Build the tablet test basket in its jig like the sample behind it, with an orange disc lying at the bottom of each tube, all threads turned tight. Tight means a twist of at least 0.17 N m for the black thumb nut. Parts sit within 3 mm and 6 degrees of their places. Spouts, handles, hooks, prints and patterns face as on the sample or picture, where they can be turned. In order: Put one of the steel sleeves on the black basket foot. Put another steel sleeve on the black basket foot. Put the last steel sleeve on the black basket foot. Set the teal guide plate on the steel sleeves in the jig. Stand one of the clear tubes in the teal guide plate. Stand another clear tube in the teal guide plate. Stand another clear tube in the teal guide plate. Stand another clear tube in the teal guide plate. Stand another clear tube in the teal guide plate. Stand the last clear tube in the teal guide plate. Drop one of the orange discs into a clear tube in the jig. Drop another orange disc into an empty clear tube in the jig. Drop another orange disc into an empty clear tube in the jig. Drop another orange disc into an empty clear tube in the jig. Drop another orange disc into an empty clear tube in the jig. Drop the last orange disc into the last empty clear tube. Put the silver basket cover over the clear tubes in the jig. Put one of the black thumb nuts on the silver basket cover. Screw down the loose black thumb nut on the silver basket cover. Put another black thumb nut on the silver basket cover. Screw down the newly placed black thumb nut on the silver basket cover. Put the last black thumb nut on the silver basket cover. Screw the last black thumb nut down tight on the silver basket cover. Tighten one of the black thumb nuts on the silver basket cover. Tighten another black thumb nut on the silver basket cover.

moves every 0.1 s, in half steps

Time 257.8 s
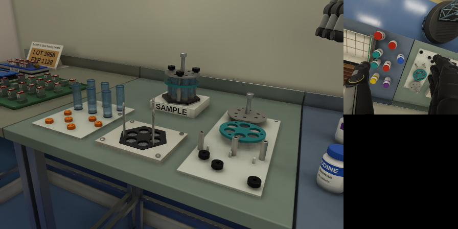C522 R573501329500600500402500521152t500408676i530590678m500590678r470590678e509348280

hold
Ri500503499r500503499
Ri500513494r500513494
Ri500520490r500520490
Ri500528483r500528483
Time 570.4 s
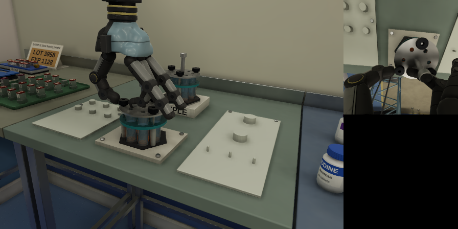C522 R474550385500600500592500460026t500474657i530624657m500523660r470624657e412399438

R498500499501502498500m500495500r500501499
R500500500501504498500
R500500500500506500500m500495500
R500500500500508500500m500495500
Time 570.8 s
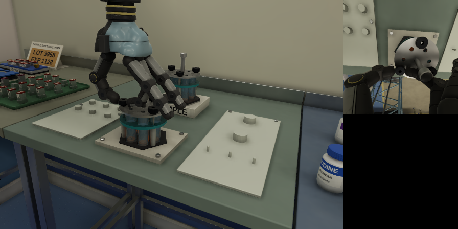C522 R474550385500600500591500458022t500474657i530625657m500519660r470625657e412398438

R500500500500540500500t500502499i500499501m500496498r500499501
R498500499500580500500t500506498i500493506m500492495r500494506
R500500500500602500500t500508496m500487492r500493506e590438481
R499500502500606500500t500508497i500492506m500488493r500492506
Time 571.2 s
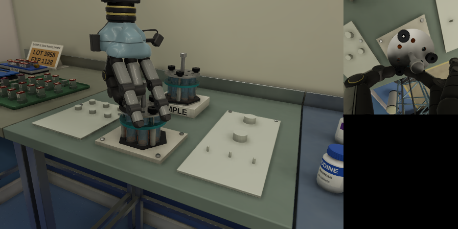C522 R474550384500600500551500414018t500476657i530619662m500517659r470619662e425389435

R497500501500606500500t500509497i500492506m500488494r500492506
R499498502500608500500i500492506r500492506
R500498500500610500500i500492505m500487494r500492505
R500500500500612500500i500492505r500492505
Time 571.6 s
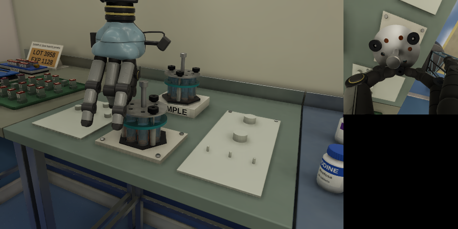C522 R473550385501600500472500404018t500477657i530609668m500518659r470609669e447376427

R500500500499612502500i500492505r500492505
R502500501501610503500i500492505r500492505
R502500501500582500500i500492505r500492505
R500498500500538500500t500507497i500493504r500494503
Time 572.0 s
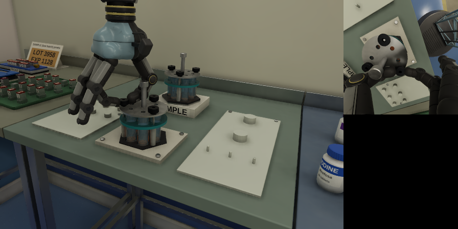C522 R474550385500600500419500441018t500477657i530601673m500518660r470601674e465370416

R500500500
hold
Rr500498501
hold
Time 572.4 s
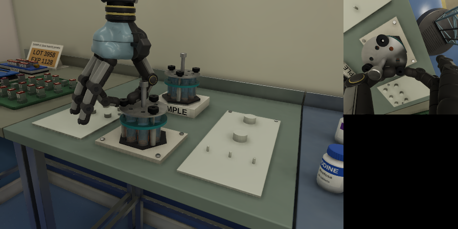C522 R473550385500600500417500444018t500477657i530597676m500518660r470597676e466369415

Rt500505498m500490496
R500500500500496500500t500501499m500497499r500501500
R500500500500494500500t500499500m500499500r500501499
R500500500500494500500m500500499
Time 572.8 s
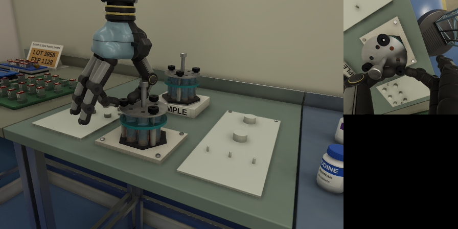C522 R473550385500600500419500442020t500476657i530597676m500519661r470597676e466369416

R501500498500486500500t500499500m500501500
R501502498500446500500t500499500
R500502500500408500500t500497500m500502500e430524547
R499500502500390500500t500496500m500503499
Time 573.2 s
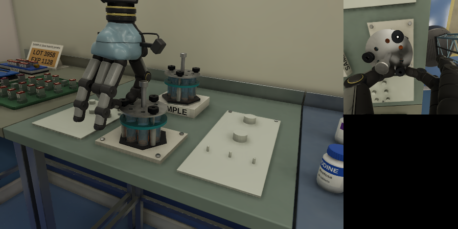C522 R474550385500600500454500411024t500474657i530597676m500521661r470597675e458372421

R500498500500388500500
R501500498500390500500t500499500i500508496m500502500r500508496
R501500498500390500500t500502500i500516491r500518490
R500500500500392500500i500520487r500520488
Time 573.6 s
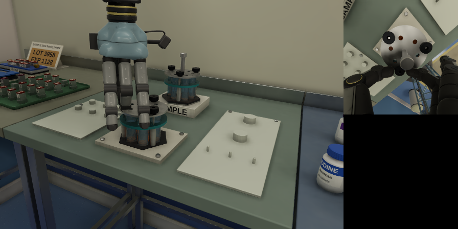C522 R474550385499600500536500407027t500473657i530608670m500523660r470609669e436383432

R500500500501394498500t500502501i500516488r500516489
R501500498501396498500i500512490r500511491
R501500498500402500500i500508493r500507494e407570515
R500500500500434500500
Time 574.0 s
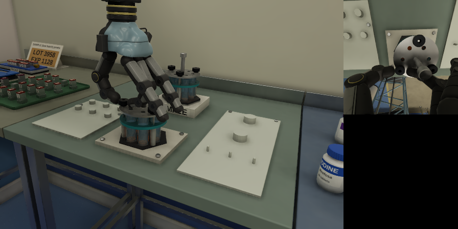C522 R474550385500600499589500455026t500474658i530622659m500523660r470623659e414397437

R500502500501474498500
Rr500501499
Ri500501499r500501499
Rt500501500m500499500
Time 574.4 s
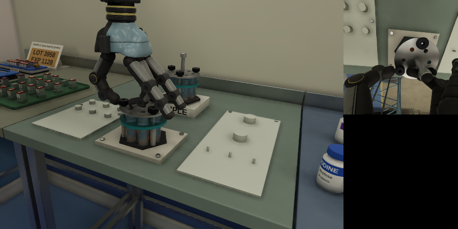C522 R474550385500600500592500460026t500474658i530624657m500523660r470624658e411400438

R500500500500502500500m500495500
R500500500500504500500
R500500500500506500500m500495500
R500500500500508500500m500499500
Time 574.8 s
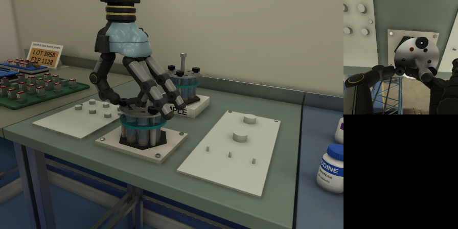C522 R474550385500600500590500457021t500475658i530624657m500519661r470624657e411399438

R500500500500538500500t500503499i500498502m500496498r500498501
R498500499500576500500t500506497i500495504m500491495r500493506
R500500500502598501500t500508496i500493506m500486493r500493506e589438485
R500498500500604500500i500492506r500492506
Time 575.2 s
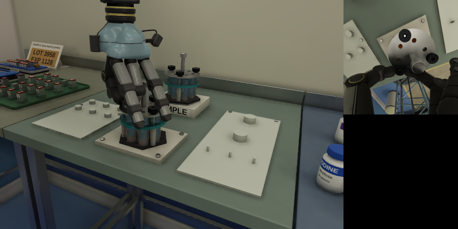C522 R474550384500600500561500421018t500476658i530620660m500518659r470619661e424390436

R499498502500606500500t500509496i500492506r500492506
R501498503500610500500i500492506r500492506
R502498501499612502500i500492505r500492505
R502498501499612502500i500492505r500492505
